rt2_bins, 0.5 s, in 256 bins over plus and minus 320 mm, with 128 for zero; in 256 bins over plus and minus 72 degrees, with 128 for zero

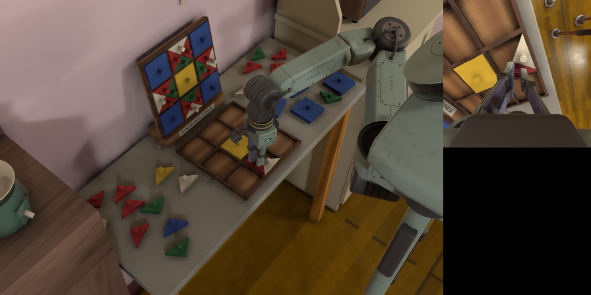R 535 30 49, 0 0 -100, -91 43 0, 10. Base. Camera 56 736 1133, 41 -48 -77, -77 -64 -1

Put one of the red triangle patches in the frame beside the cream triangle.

0 128 128 126 128 128 128 255 128 128 128
